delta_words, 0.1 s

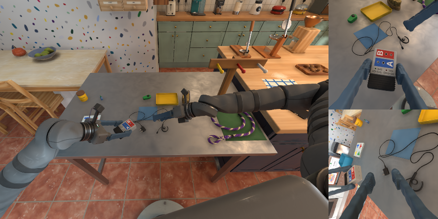R -25 497 399, -77 59 24, 62 62 48, 40. L -189 494 334, 48 69 54, 70 7 -71, 54. Camera 606, 0 74 68, 100 0 0

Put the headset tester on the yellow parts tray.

R right 24 up 9 away 2 tipaway 9 ccw 4 tipright 4 L right 27 down 2 away 42 cw 2 close 10
